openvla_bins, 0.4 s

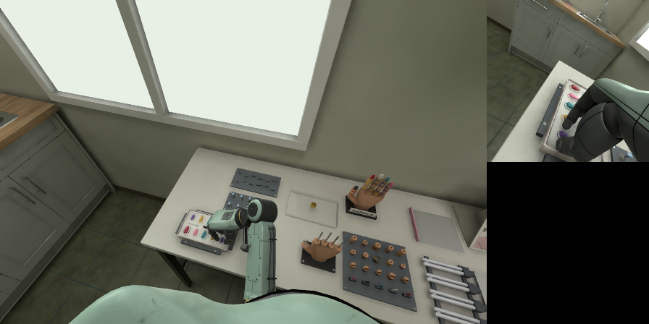R -81 285 817, -7 72 69, -93 -30 23, 6, tips 19 38 149, 21 73 150, 8 53 86, -13 49 76. Base. Head 41 49. Camera 847, 0 -66 -75

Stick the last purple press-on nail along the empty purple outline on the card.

128 124 126 129 129 131 3 128 132 128 129 124 128 127 128 132 128 127 130 128 128 128 128 128
